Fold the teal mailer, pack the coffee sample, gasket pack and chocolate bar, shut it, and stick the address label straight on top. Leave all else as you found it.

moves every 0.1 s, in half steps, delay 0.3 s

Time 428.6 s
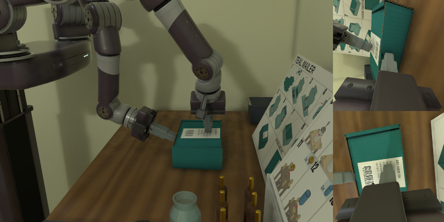C518 R527589467507591540599499485000e479482442 L503596470589537474464593510000e455505480

R458504507
R456504506
R456504506
R459504506
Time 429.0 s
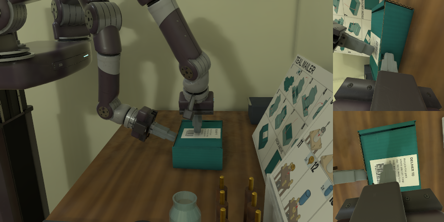C518 R519589468507591540599499485000e477478443 L504596470589538474464593510000e455505480

R468504506
R479504502
hold
hold
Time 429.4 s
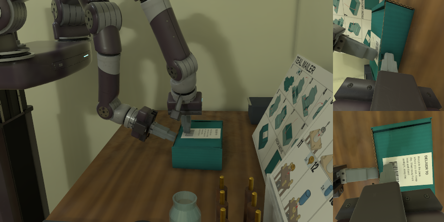C518 R512589469507591540599499485000e475475444 L504596470589538474464593510000e455505480

hold
R496470483500502500510 L489490533499502501510
R499438463501504499529 L481480567497506506529
R505430442503508497500 L489474583495510512500
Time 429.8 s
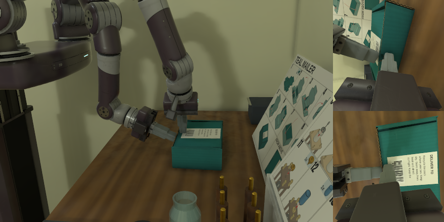C518 R510589469506591540599500485000e475475444 L504596470589538474464593510000e455505480

R507444428503512497523 L503474585494514516522
R509452419504512496500 L509472585492516517500
R511454417504514496522 L509472585491516519522
R509452416504514496500 L509470585491516519500
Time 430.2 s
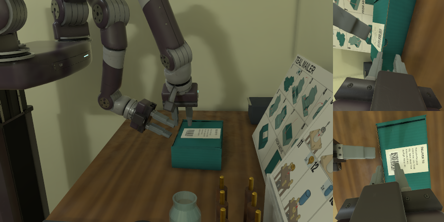C518 R510578460510590541598498481044e471464435 L502592483585543468458590510044e466498495

R507452416503514494521 L508470583489518517521
R507454416503514494500 L505470583489518517500
R508458420504512496500 L505472580492516517500
R505472450503508497500 L502482551496510513500
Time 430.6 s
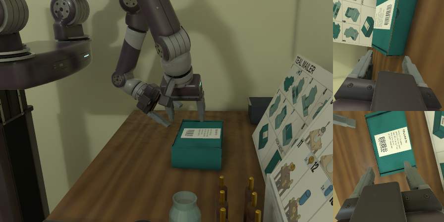C518 R512570444516589543596496472073e468459426 L504586498575551458448585510073e476490520

R501490482
L500498503500502500500
hold
hold
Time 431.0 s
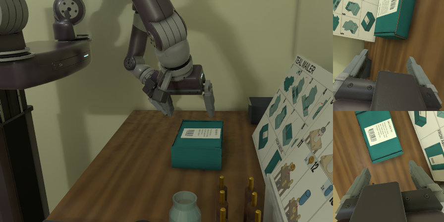C518 R513562429523587544593494463094e463454417 L505581513564556447439579510094e476480546

L497498500
hold
L499498499
hold
